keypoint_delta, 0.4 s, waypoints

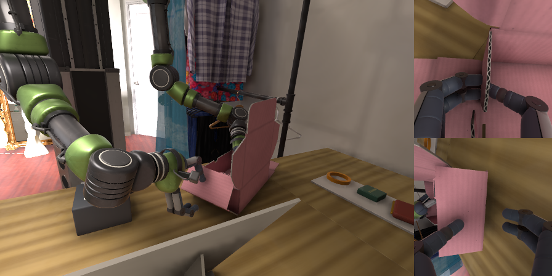R -11 296 439, 52 74 42, -32 62 -72, 58, tips 0 -38 136, 12 37 137, -12 37 137. L 200 358 677, 49 77 -41, -61 -3 -79, 0, tips 0 7 129, 12 -7 130, -12 -8 129. Base. Camera 1174, 1 32 95, 100 -4 0

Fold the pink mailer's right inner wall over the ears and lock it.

R539498552499495501505493511t500501499i500500500m500500500 L498506501502496496502496496t500489494i500513489m500512493 B499500500
